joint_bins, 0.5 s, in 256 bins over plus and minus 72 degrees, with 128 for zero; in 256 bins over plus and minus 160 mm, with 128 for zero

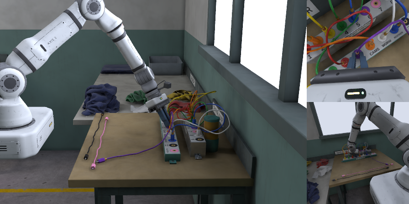R joints -28 46 101 -62 30 112, 646 194 908, 44 -27 -86, -51 -86 0, 12. Torso joints 569. Camera 532 -1305 1420, 3 96 -27, 100 -3 0

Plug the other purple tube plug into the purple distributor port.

127 126 129 130 129 126 61 128
